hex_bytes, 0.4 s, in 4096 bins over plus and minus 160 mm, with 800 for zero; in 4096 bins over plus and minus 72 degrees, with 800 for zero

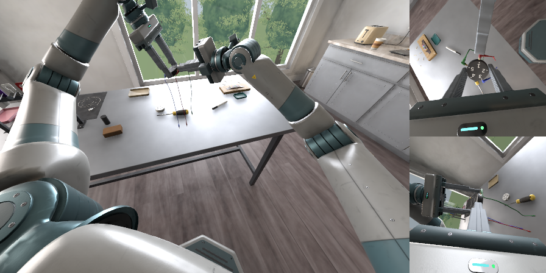R -90 199 565, -77 31 55, 43 89 11, 0. L -137 217 594, 43 90 12, -21 22 -95, 60. Camera 1393, 0 72 69, 100 0 0

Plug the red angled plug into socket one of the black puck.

7F180A7B2800800800FF37FB7FA8038008008009D2
